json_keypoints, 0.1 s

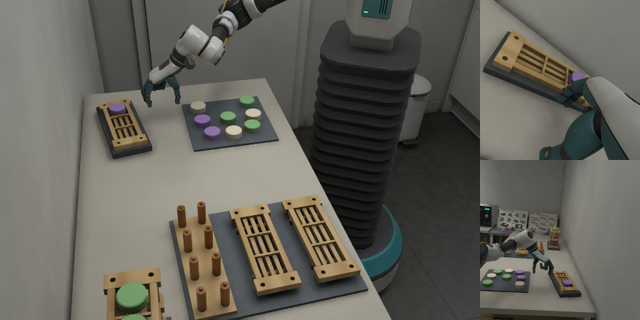R 405 -592 86, 0 -1 -100, 46 -89 1, 72, tips 15 3 125, 23 90 125, 6 90 125, -10 40 66, -22 40 59. Base. Camera 1633 64 912, -75 -24 -61, -31 95 1
{"arm": {"points": [405.2, -591.2, 205.6, 383.5, -551.7, 85.4, 425.8, -632.9, 85.9], "thumb": [15.1, 3.3, 124.8], "index": [23.5, 89.9, 125.4], "middle": [6.4, 89.9, 125.3], "ring": [-9.8, 40.1, 65.6], "little": [-21.8, 39.6, 58.7]}, "base": [0.0, 0.0, 0.000]}

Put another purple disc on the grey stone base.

{"arm": {"points": [392.3, -536.5, 202.6, 368.7, -496.6, 82.8, 415.0, -576.0, 82.5], "thumb": [15.2, 3.4, 124.8], "index": [23.5, 89.7, 125.4], "middle": [6.3, 90.2, 125.2], "ring": [-9.8, 40.2, 65.8], "little": [-20.8, 38.7, 59.6]}, "base": [-0.1, -0.1, 0.000]}
